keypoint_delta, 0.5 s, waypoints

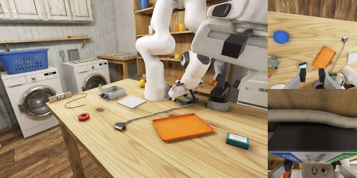R 258 355 820, -23 87 44, -88 0 -47, 80. L 201 99 306, -27 96 6, -68 -24 70, 26. Camera 383, -2 33 94, 100 7 0

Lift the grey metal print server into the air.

R497500499462500479540500520 L499500500
